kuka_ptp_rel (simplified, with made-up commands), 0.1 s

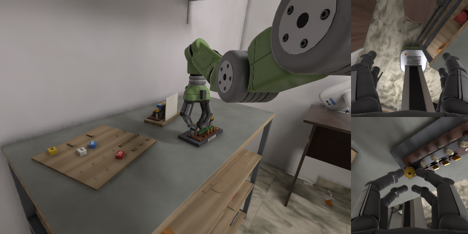R joints 69 -26 75 51 126 138 -153, 202 -534 76, -6 10 -99, -86 -50 0, 21, tips 19 -17 146, 18 19 147, -18 11 143, -18 -11 143. L joints -18 -22 83 57 105 164 -147, 452 79 190, 0 0 -100, 0 -100 0, 126, tips 18 74 147, 18 -74 147, -18 -74 147, -18 74 147. Torso joints 809. Base. Camera 190 102 357, 13 -92 -37, -99 -16 6

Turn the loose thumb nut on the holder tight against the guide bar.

R: PTP_REL {A1 0.15, A2 0.03, A3 -0.25, A4 0.28, A5 0.30, A6 -0.13, A7 0.42}
R: GRIP(16.4)
R: SET_thumb({thumb_x -1.0, thumb_y 1.2, thumb_z 0.6})
R: SET_index({index_x 0.0, index_y -2.9, index_z -1.0})
R: SET_middle({middle_x 0.0, middle_y 1.0, middle_z 1.0})
R: SET_ring({ring_x 0.0, ring_y -1.0, ring_z 1.0})
